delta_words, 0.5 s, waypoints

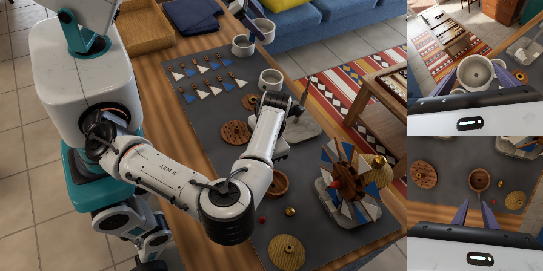R 155 791 490, 0 100 0, 38 0 -92, 38. L 224 744 1090, 69 71 -12, -18 0 -98, 104. Base. Camera 1770, -1 79 61, 100 1 0

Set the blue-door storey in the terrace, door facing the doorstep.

R up 1 tipaway 0 L right 15 up 99 near 42 cw 5 close 10
